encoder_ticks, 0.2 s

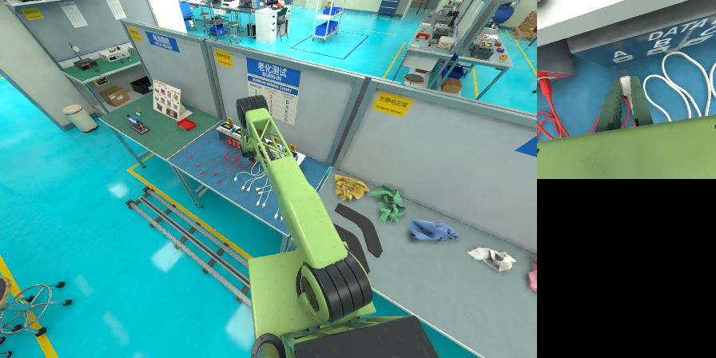R joints -11 78 80 97 -24 -48, 1034 87 31, 37 -34 -87, -67 -74 0, 15. Torso joints 973. Base. Head -10 52. Camera 15 182 1088, 61 -11 -79, -17 -99 0
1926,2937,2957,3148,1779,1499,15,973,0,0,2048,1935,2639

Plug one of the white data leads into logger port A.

1930,2941,2946,3170,1776,1481,0,974,0,0,2048,1935,2639
